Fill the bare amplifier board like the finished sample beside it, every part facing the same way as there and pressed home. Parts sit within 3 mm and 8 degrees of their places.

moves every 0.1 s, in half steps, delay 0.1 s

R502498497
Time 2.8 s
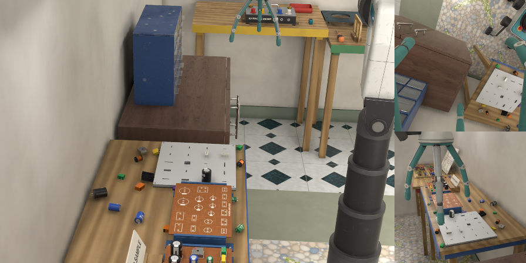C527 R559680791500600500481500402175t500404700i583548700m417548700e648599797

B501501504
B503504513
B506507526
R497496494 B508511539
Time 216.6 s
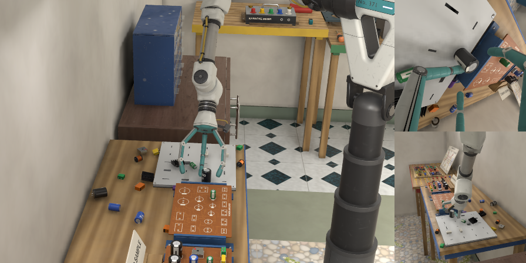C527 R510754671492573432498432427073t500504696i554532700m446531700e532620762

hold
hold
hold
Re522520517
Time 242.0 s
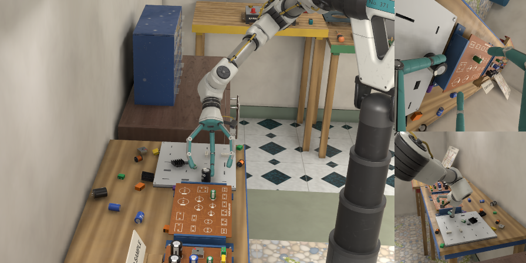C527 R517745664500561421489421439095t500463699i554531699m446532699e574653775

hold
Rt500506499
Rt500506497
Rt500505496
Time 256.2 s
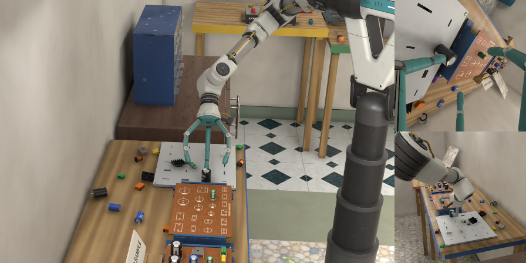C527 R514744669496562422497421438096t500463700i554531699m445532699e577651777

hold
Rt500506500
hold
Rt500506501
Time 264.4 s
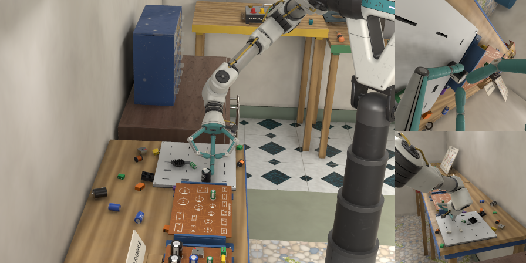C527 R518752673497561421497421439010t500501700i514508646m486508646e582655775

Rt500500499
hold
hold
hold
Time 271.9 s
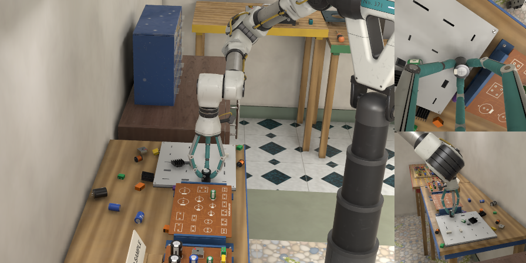C527 R514752670500600500495500400024t500484702i516511701m483510701e545662754

hold
R502500492503500499500
R502498488505500498500
R503498483507500499500
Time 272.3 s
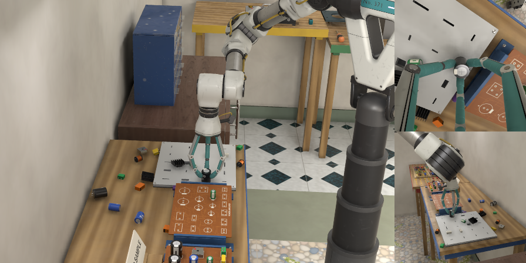C527 R514752670500600500495500400024t500484702i516510701m483510701e545662754

R502498480507500499500
hold
hold
hold
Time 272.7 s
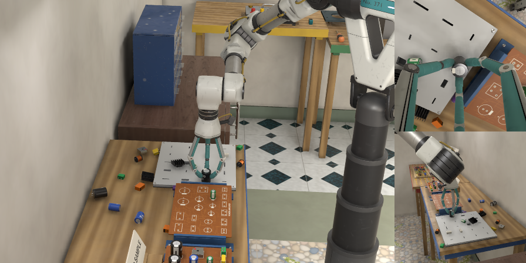C527 R514752669501600505495505400024t500481703i516507701m483507701e544665750

hold
R503498499493500501500
R504498509487500502500
R504498518483500502500
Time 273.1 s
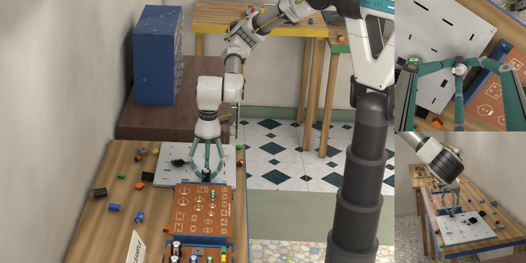C527 R514752669501600505495505400024t500481703i516507701m483507701e544665750

R503498523483498502500
R504498518488498500500
hold
hold
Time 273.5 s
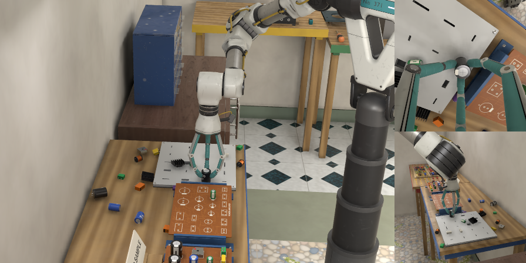C527 R514752671500600496495496400024t500487701i516512702m483512702e546658757

hold
hold
R504498514500500500500
R504496521
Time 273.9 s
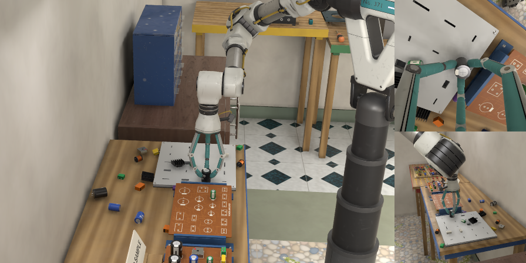C527 R514752671500600494495494400024t500487701i516512702m483512702e546657758

R504496521500500500500
Rt500511496i483484493m519486493
Rt500509497i482483493m519484493
Rt500508497m519484492
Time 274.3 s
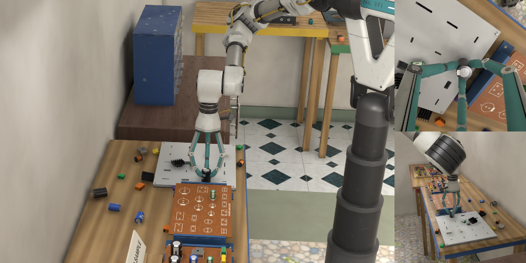C527 R514751672500600493495493400024t500490700i516515702m482515702e546655760

hold
Rt500508498
hold
hold
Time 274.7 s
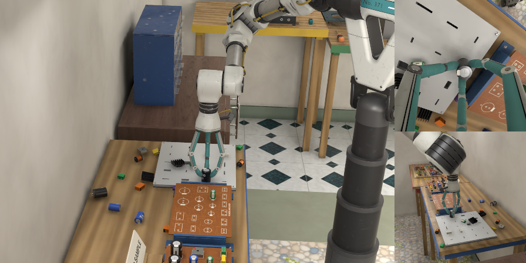C527 R514751672500600493495493400024t500490700i516515703m482515702e546655760

R502498480514500499500e497550461
R501496454523500499500
R500494447523500499500
R501494462t500515496i483490494m518492494
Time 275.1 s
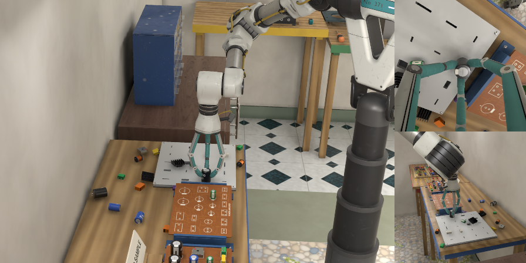C527 R514751671500600499495499400023t500485702i516510702m483510701e546661755

R503496502495500502500t500520494i485496496m516497495
R504498537478500502500t500521494i485498496m514498496e507418573
R506498542477500501500t500521494m515497495e506404579
Rt500515495i483490494m517490494e503438548
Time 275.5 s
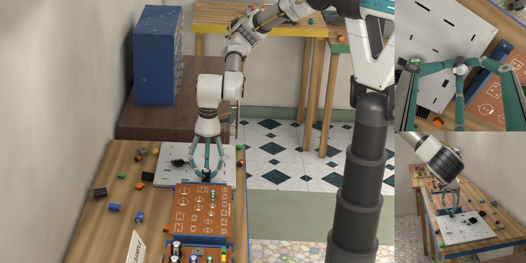C527 R514751671500600501495501400023t500485702i517510703m483510701e545662754

R502498488504500500500t500508497i482483493m519483493e497518485
R501496454521500500500e488574431
R502496448522500501500
R500496463t500515495i483491494m518491494
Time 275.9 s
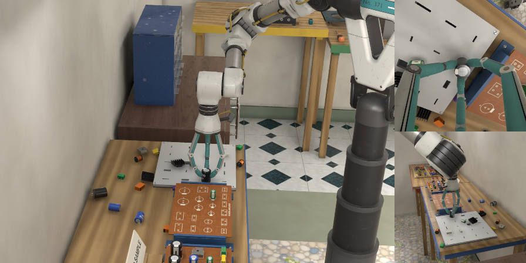C527 R514751671500600499495499400023t500485702i516510702m483509701e545660755

R502498504493500501500i485496496m516497495
R503498539478500502500i486498496m515498496e505412576
R505498544477500501500t500520494i484496495m516496495e503400580
R505498528t500515496i482490494m517490494e500434548
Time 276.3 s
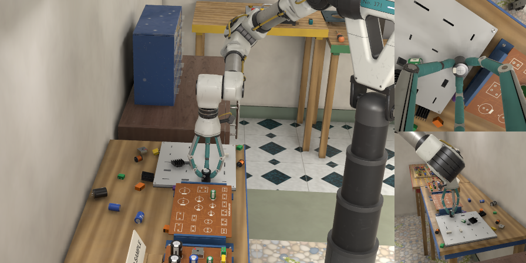C527 R514751670500600501495501400023t500485701i517510703m483510701e545661754

R501498489505500498500t500508498i481483493m519483492e499518486
R501498457521500500500
R501496450523500499500
R502496464513498501500t500514496i482490494m518490494
